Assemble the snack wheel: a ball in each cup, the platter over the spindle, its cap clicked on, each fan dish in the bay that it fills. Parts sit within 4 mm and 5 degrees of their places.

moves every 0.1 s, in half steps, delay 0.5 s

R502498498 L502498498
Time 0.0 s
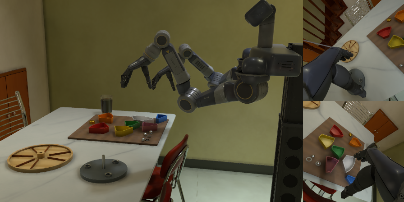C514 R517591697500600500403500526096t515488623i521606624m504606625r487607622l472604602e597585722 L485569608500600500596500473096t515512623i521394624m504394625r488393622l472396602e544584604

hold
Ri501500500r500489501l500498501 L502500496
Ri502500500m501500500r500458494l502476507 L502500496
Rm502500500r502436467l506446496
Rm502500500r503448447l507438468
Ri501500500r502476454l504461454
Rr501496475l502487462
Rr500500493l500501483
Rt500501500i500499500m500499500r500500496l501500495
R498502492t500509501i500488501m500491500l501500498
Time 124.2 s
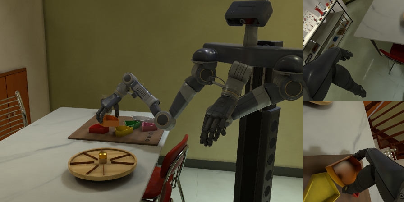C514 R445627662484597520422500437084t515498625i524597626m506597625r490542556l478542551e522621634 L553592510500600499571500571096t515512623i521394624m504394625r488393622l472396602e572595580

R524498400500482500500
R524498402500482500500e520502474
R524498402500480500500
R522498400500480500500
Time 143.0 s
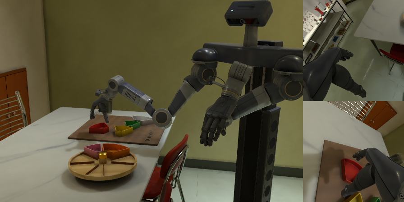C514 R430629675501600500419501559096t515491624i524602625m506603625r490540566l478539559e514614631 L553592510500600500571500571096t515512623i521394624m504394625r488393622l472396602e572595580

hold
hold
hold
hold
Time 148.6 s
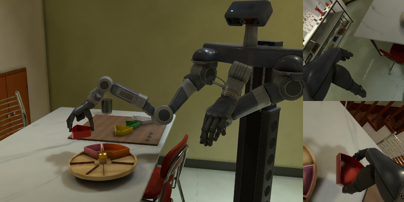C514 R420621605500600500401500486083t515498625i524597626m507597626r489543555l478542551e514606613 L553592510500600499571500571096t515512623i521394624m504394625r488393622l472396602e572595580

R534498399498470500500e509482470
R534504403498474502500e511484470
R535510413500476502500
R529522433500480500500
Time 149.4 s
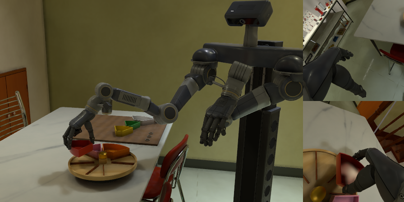C514 R430623560500600500416500445083t515498625i524597626m507597626r489543555l478542551e518600602 L554592510500600500571500571096t515512623i521394624m504394625r488393622l472396602e572595580

R502500502
hold
hold
R504502502498500502500
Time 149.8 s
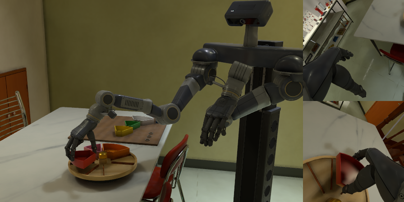C514 R434629551500600500422500438083t515498625i524597626m507597626r489543555l478542551e519600601 L553592510500600500571500571096t515512623i521394624m504394625r488393622l472396602e572595580

R506506504
R506514504
R504518502
R502516500
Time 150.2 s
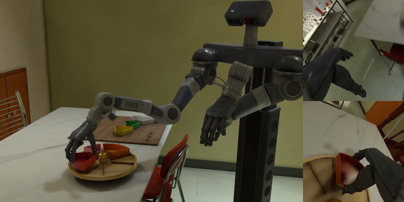C514 R434629551500600500422500438083t515498625i524597626m507597626r489543555l478542551e519600601 L554592510500600500571500571096t515512623i521394624m504394625r488393622l472396602e572595580

R502510500
hold
hold
hold
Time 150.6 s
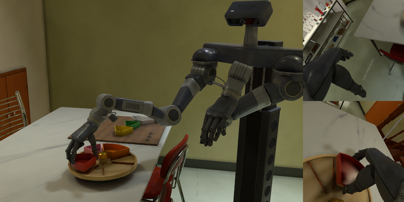C514 R434632551499600499422499438083t515498625i524597626m507597626r489543555l478542551e521603602 L554592510500600500571500571096t515512623i521394624m504394625r488393622l472396602e572595580

R500498504500504500500
R498498506500508500500
R496498510500514500500
R494496514500520500500
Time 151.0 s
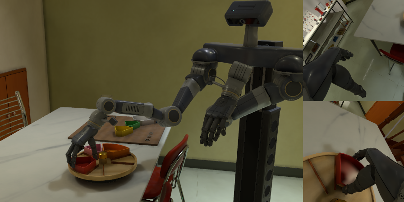C514 R434634551499600499422499438083t515498625i524597626m507597626r489543555l478542551e521603602 L553592510500600500571500571096t515512623i521394624m504394625r488393622l472396602e572595580

R492496518500528502500
R490498522500534502500
R490498524500536500500
R492498526500536500500
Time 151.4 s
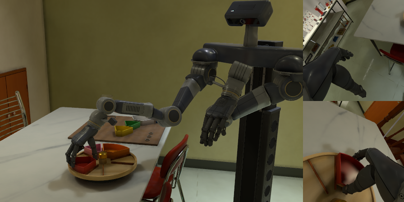C514 R433634552500600499419499441083t515498625i524597626m507597626r489543555l478542551e521603602 L554592510500600500571500571096t515512623i521394624m504394625r488393622l472396602e572595580

R494498526502534500500
R496498526502534500500
R498496528500536500500
R502498528500536500500
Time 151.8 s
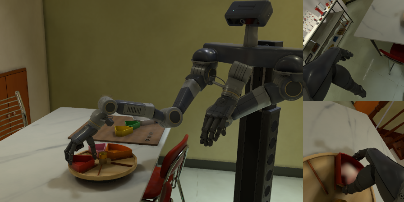C514 R431634556499600499408499461083t515498625i524597626m507597626r489543555l478542551e522604602 L554592510500600500571500571096t515512623i521394624m504394625r488393622l472396602e572595580

R502498528500536500500
R504498528500536500500t502514501i499492501
R506498528500536500500
R508498526502536500500
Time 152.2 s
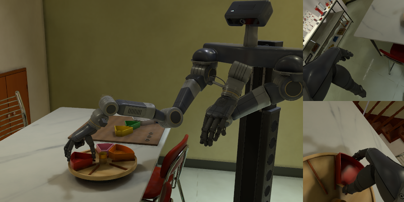C514 R429634562499600500401499487083t515498625i524597626m507597626r489543555l478542551e523604602 L554592510500600500571500571096t515512623i521394624m504394625r488393622l472396602e572595580

R508498526502536500500
R510498526500536500500
R512496526500536500500
R514496526500534500500
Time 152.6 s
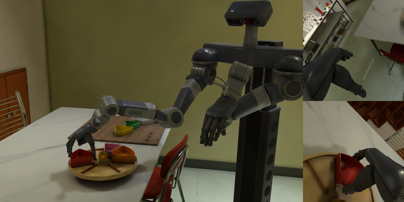C514 R430634568499600499401499515083t515499625i524597626m507597626r489543555l478542551e523604601 L554592510500600500571500571096t515512623i521394624m504394625r488393622l472396602e572595580

R516498524500534500500
R518498522500536500500
R520498522502536500500
R522498520502536500500
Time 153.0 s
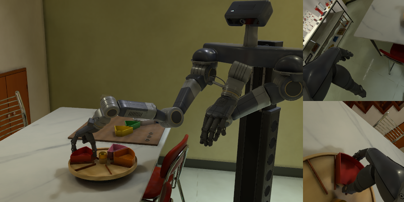C514 R431634573499600500409499542083t516499625i524597626m507597626r489543555l478542551e523603600 L553592510500600500571500571096t515512623i521394624m504394625r488393622l472396602e572595580

R522498518500536500500
R524498518500536500500t499514501i499491501
R524498518500536500500
R524498516500534500500
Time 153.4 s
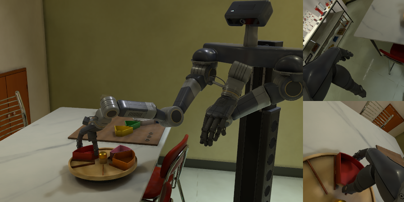C514 R434634579499600500424499565083t516498625i524597626m507597626r489543555l478542551e522602599 L554592510500600500571500571096t515512623i521394624m504394625r488393622l472396602e572595580

R522498512500528498500
R520498508500524498500
R514498506500516500500
R510498504500510500500
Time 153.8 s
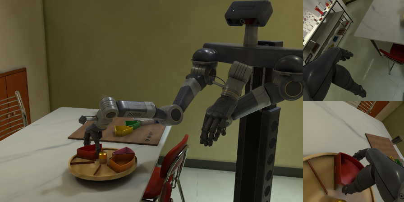C514 R439634583499600501445498583083t516498625i524596626m507597626r489543555l478542551e522600598 L553592510500600500571500571096t515512623i521394624m504394625r488393622l472396602e572595580

hold
hold
Rt502514501
hold
